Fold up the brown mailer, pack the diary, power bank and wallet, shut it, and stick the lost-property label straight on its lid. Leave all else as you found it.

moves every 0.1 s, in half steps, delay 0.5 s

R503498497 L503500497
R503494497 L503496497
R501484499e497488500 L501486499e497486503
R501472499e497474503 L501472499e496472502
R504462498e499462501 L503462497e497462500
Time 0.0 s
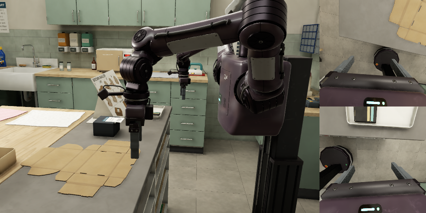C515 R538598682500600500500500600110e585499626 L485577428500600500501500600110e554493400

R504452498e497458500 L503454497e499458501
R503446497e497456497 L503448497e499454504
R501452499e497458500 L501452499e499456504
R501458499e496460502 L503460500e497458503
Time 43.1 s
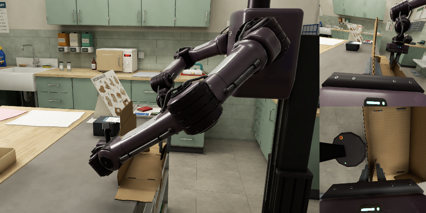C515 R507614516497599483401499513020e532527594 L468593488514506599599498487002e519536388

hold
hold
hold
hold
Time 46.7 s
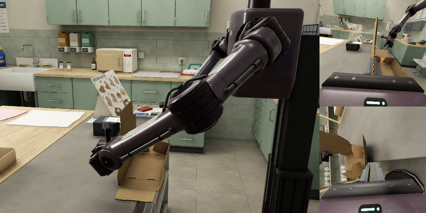C515 R501615555443562445509571570032e584516620 L468593488513507599599498487002e519536388

R451488470505528528500
R468486458503518518500e463550481
R485484444
R491488441
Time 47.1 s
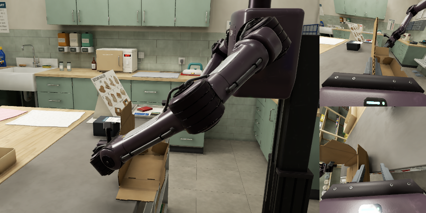C515 R493611552425552458509571570066e582520619 L468593488513507599599498487002e520536388

R494496444
R496500454
R495502461500500500496
R495506461503500500500
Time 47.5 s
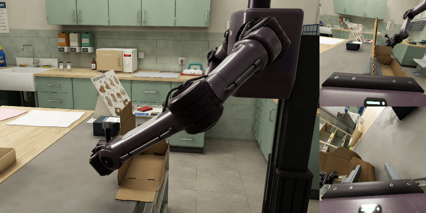C515 R486609544416543467509571570070e576530616 L468593488513507599599498487002e519536388

R496510462504498498500
R498510475
hold
R501502499501500499500
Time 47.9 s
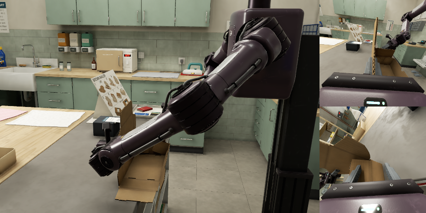C515 R485609533416543467509571570070e572536612 L468593488513506599599498487002e519536388

R503500500
hold
hold
hold
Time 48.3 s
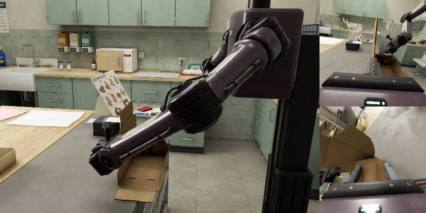C515 R484610528417544467509570571066e569540610 L468593488514507599599498487002e519536388

R499512489517496493491
R497524482532492485482
R499528483537492482500e465504488
R501530493539494483470e465502488
R501526501536494486500
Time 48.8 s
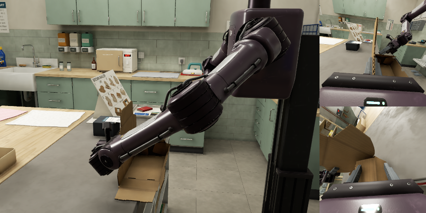C515 R484610528417545467509570571066e570540610 L468593488514507599599498487002e519536388

R504528511536496486483
R505530510542498486500
R505536510549500487500
R505540512552502487500
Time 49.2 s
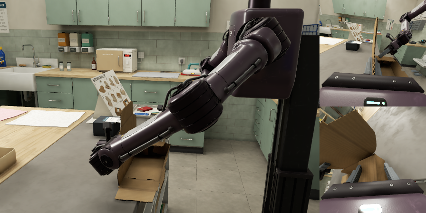C515 R484615525423559475511551585060e563541608 L468593488514508599599498487002e519536388

R504546514553502485490
R504550517556500482493
R505554518553500480475
R504556522536500484500
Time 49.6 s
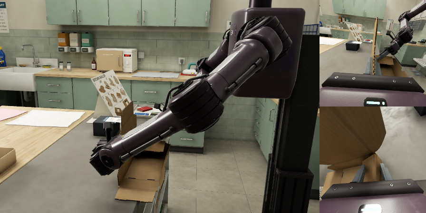C515 R484615526427568490512527596042e558542604 L469593488513507599599499487002e519536389

R506556527
R496504502500500500510 L496502502500500500500
hold
R496508502507500495500 L497502500
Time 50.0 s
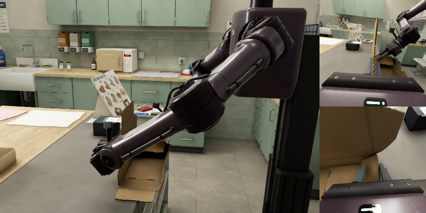C515 R484614525430570512514497599038e548544597 L469593488513507599599499487002e519536389

R505516497508498494508
hold
hold
hold
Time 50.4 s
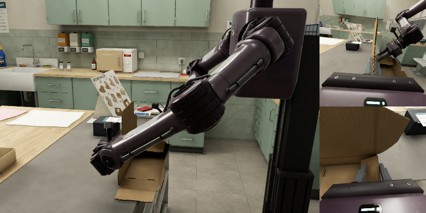C515 R483612525429569513514497599034e547543598 L468593488513507599599500487002e519536389

hold
hold
R503510503503500497500
hold
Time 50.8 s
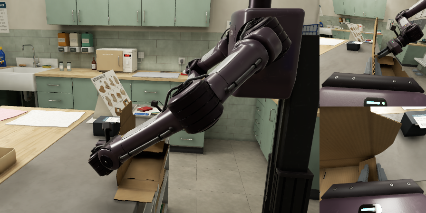C515 R483611526430569515515494599024e547543598 L467593488513507599599500487002e519536389

hold
hold
hold
R507510504494500500500
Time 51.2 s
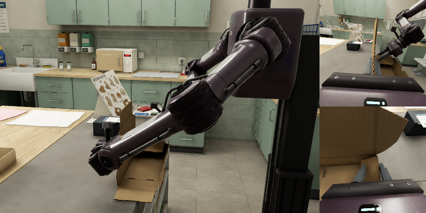C515 R483613525430570515514493599040e547544597 L467593488513507599599500487002e519536388

R510514504483500504500
R514518502476498509500
R517518502474498509500
R517518502472498507500
R518518500473498506500e521496516
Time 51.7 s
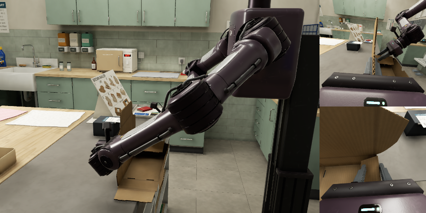C515 R483613525430570515514493599040e547543597 L467593488513507599599500487002e519536388

R523518499476500509504
R527518497479502511500
R529518494482502514505
R527518497482504514500
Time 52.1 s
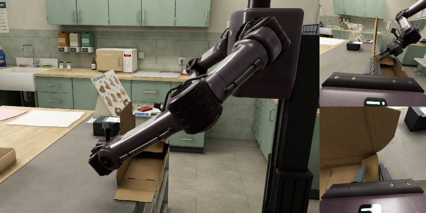C515 R484614525425567501513513598040e550541601 L467593488513507599599500487002e519536388

R530514497484506518500
R539514495484510524500
R541512493490512526500e530564454
R534510495499512526500e540564452
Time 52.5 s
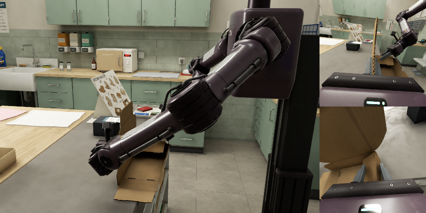C515 R488616524420559490511531594047e553543601 L468593488514507599599499486002e519536389

R524508497502512525500e550562453
R515508498503514527500e568562451
R503510500504512520500e567550458
R485514502503508508500e544528475
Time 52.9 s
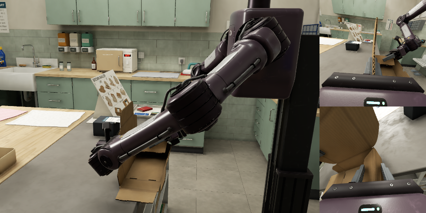C515 R493616524408539491511545589048e557553594 L468593488515507599599498485002e519536389

R469516502502504504500e524518482
R456516504e514516481
R455516506504506504500e509518478
R459518507507506504500e505520473
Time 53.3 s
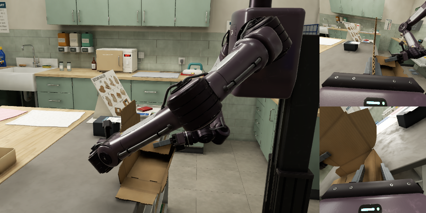C515 R496616524403522499510546588046e569564587 L469591489517508598599498483003e518535389

R465518506509508505500e501520469
hold
hold
R490518499499508499503e513516477
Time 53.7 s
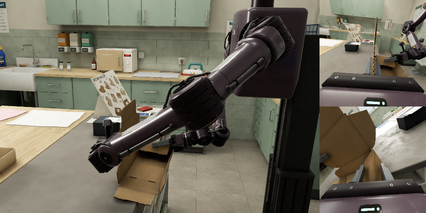C515 R493616524403523498509546588047e574564588 L468591487515507599599502485003e518535389

R505516494495506488500e528510490 L504518511
R511514494496500480500 L506520511
R515512492500494476500 L510520509
R515508498500496482500 L513516506
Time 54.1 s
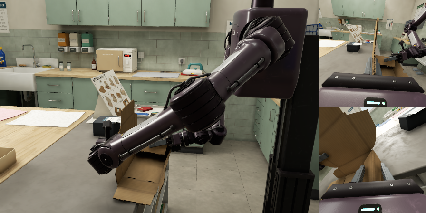C515 R491616524403524498509544590047e574564588 L468591487514507599599503486003e518535389

R520506496501498490500
R525506496
R532504497499500499500
R537502495497502503500
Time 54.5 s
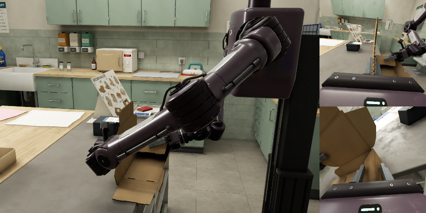C515 R491616523408540493513545589047e577561593 L466593487514507599599500486003e518536390

R537502495498502506500
R525504496
hold
hold
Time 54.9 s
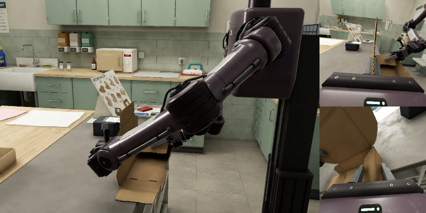C515 R495617523410543492514544589051e579560594 L468593488515507599599499485003e518536390

hold
R507498501498512511500
R510494504497522524500e533542441
R511494502498522530500e551544430
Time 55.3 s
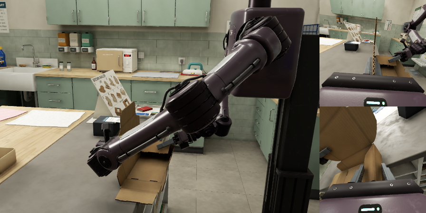C515 R500617522409541493513546588051e581561593 L468593488516506598599499484003e518536390

R510496501500518530500e548536430
R507498501500512518500e528522456
hold
hold
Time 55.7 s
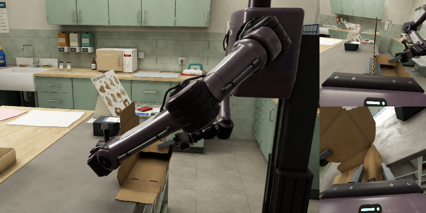C515 R501616522405532500516548586051e585566587 L468593488516506598599498484003e518536390

R501500501500500500500
R501500501500500500497
R492500503499500501496e507500498
R478500507496500502509e510500498
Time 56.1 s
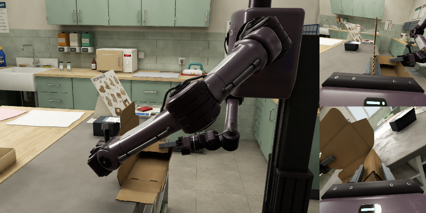C515 R502616522402519509517550585051e591571578 L468593488516506599599499484003e518536390

R471500506497498500500 L501510501
R468500506
R465500504499494501500
R466500505499492501500
R468500506
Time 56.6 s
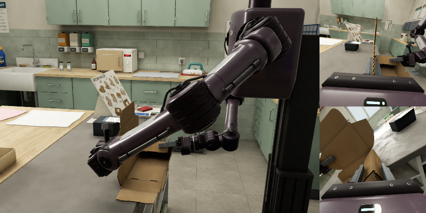C515 R501616523402518509517551585051e593571577 L468593488515506599599499485002e519536390

R471500506500494500500
R475500507500492500500
R478498507499494501500
hold
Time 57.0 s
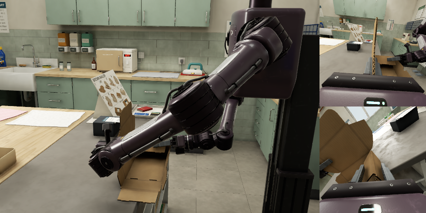C515 R494616524402518507515551585050e590570579 L467593487512507599599500488002e519537389

R495500503
hold
hold
hold
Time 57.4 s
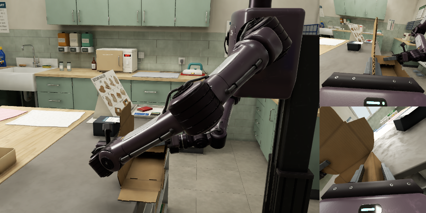C515 R489616525402518502512551585050e587569581 L467593487512507599599500488002e519537389

L509506505
L509504505
R495500503497498500500 L506502505
R490500505 L506502505
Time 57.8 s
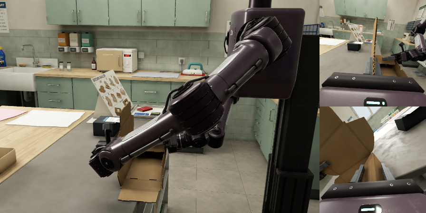C515 R488616525402518502511551585050e587569581 L467593487512507599599500488002e519537389

R488500505
R488500505499500501500 L507502504
L509506502
L507510501
hold
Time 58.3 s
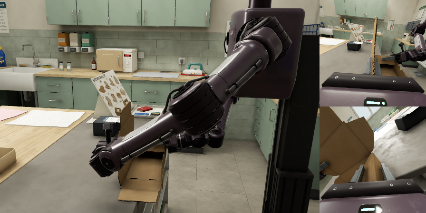C515 R487616526402518501511552585050e587569582 L467593488512507599599500488002e520536389

hold
L513510501
R497500500501500499494 L518508500
R499502501511494494500
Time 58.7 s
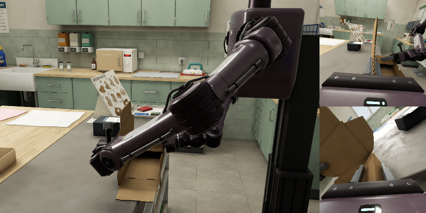C515 R486616526402518501511553584050e586569582 L468593488512507599599500488002e520536388

R501506501522490487490 L513510501
R501508501524488482500
R503508503520488475487
R506508500514486469500
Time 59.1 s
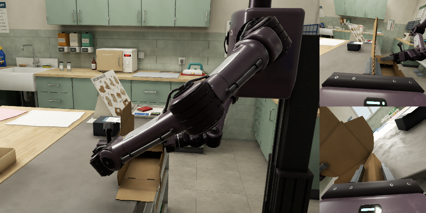C515 R486616526402519501511552585050e586569582 L469593488511507599599501488002e520536388

R507508498509486465496e484470542
R506506500508488464500e483468541
R506504500506488466500 L507510501
R497504500502490467500
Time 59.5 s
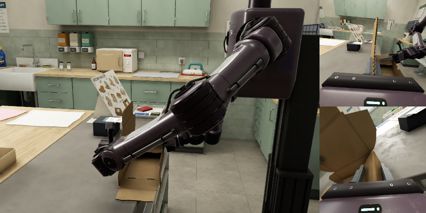C515 R486618527405532498510536593038e585566587 L469593488511507599599501489002e520536387

R486502501497492473500
R477498501490494481500
R477498501485496487503
R484498500487496494500
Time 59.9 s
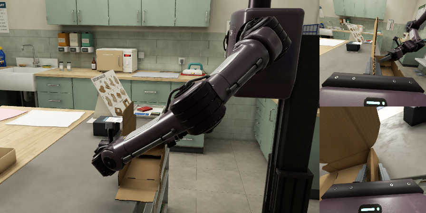C515 R487619526418556492510527596034e582559596 L469593488512507599599501488002e520536388

hold
R497498497499500501500
R497498497499500501503
R497498497499500501503
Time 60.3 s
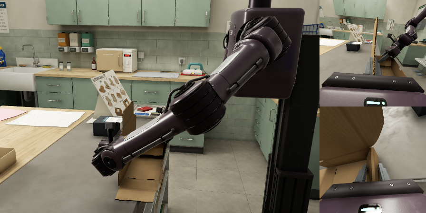C515 R484620527429568485510531595035e580555600 L469593488512507599599501488002e520536388

R497498497499500501503
hold
R499498499499500501497
hold
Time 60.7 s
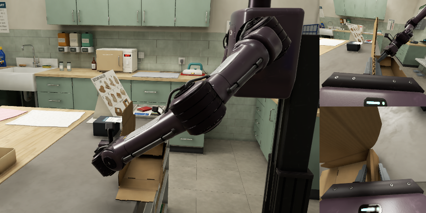C515 R484620527430569484510532594034e580555600 L469593488512507599599501488002e520536387

R500500500499500501508
hold
hold
hold
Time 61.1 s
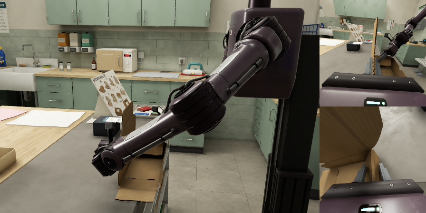C515 R483619527430569483510533594038e580555600 L469593488512507599599501488002e520536388

hold
hold
R500502500518500497497
R500506503538500496500
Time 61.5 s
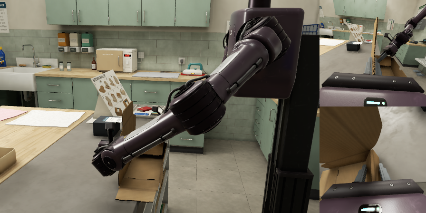C515 R483619527429569483510533594036e580555600 L469593488512507599599501488002e520536388

R502508504545502494496e453520472
R504508504545502494500
R505510507545500492500
R506512511543500490490
R507510514527500494490
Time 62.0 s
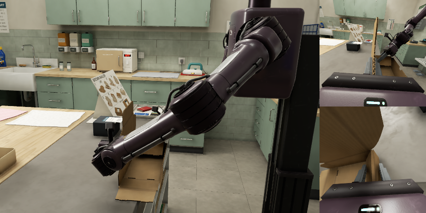C515 R483619527430571489510524597036e577557598 L469593488512507599599501488002e520536388

R505508512510500495490
R505508515504502496490
R505510518503502497490
R504516517497500497490
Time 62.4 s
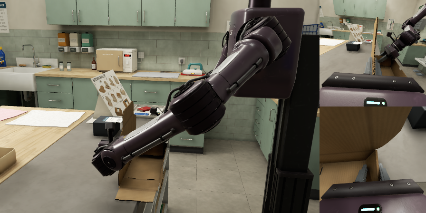C515 R483620527433573513510492599033e562558592 L469593488512507599599501488002e520536388

R504522517494502498490
R502528515491502498490
R502532515493502496490
R502532515500502494490
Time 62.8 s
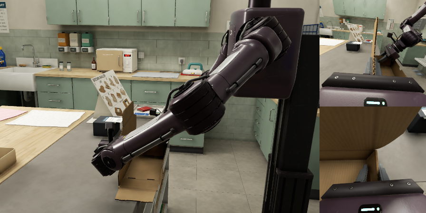C515 R484620528433573515510489599028e564558592 L469593488512507599599501488002e520536388

R504530514505502494490
R504530514507500495490
hold
R502536513508500494500
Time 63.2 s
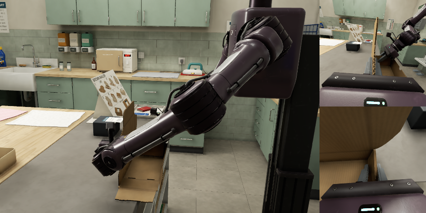C515 R484621528432573507510500600022e572559594 L470593488512507599599501488002e520536388

R502544513
R502544513508500494504
hold
R504536514507500493490
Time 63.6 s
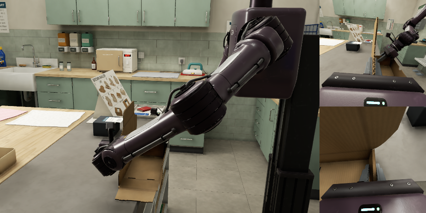C515 R484621528432573506510501600017e572559594 L470593488512507599599501488002e520536388

R505536515509500492490
R504536514509500492490
hold
hold
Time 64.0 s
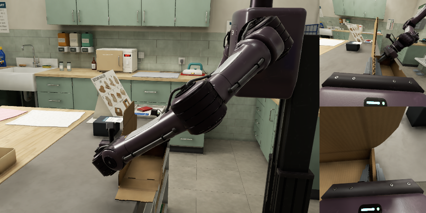C515 R484622528431572507510501599019e572560593 L470593488512507599599501488002e520536388

hold
R505530512507500493500
R504526511505500494500
R504522511
